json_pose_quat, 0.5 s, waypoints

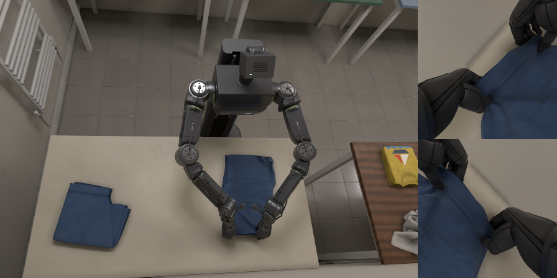R 675 -63 13, -6 5 -100, 99 15 -5, 3, tips 14 33 102, 18 49 104, 3 49 104, -10 48 103, -23 49 92. L 683 75 14, -6 -4 -100, -97 24 5, 3, tips 14 -39 100, 18 -55 105, 4 -54 104, -11 -51 102, -24 -52 92. Base. Camera 806 -352 1445, -40 14 -91, 7 99 12
{"right": {"position": [0.675, -0.063, 0.013], "rotation": [0.036, -0.653, -0.756, 0.001], "gripper": 0.003, "thumb": [0.014, 0.033, 0.102], "index": [0.018, 0.049, 0.104], "middle": [0.003, 0.049, 0.104], "ring": [-0.010, 0.048, 0.103], "little": [-0.023, 0.049, 0.092]}, "left": {"position": [0.683, 0.075, 0.014], "rotation": [0.036, 0.618, -0.785, -0.004], "gripper": 0.003, "thumb": [0.014, -0.039, 0.100], "index": [0.018, -0.055, 0.105], "middle": [0.004, -0.054, 0.104], "ring": [-0.011, -0.051, 0.102], "little": [-0.024, -0.052, 0.092]}, "base": [0.000, 0.000, 0.000]}

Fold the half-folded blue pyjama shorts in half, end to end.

{"right": {"position": [0.671, -0.064, 0.012], "gripper": 0.000, "thumb": [0.016, 0.057, 0.090], "index": [0.016, 0.029, 0.097], "middle": [0.004, 0.039, 0.101], "ring": [-0.010, 0.043, 0.102], "little": [-0.024, 0.044, 0.092]}, "left": {"position": [0.680, 0.076, 0.012], "rotation": [0.037, 0.618, -0.785, -0.004], "gripper": 0.000, "thumb": [0.016, -0.058, 0.089], "index": [0.017, -0.037, 0.099], "middle": [0.004, -0.046, 0.101], "ring": [-0.011, -0.049, 0.102], "little": [-0.024, -0.050, 0.092]}, "base": [0.000, 0.000, -0.001]}
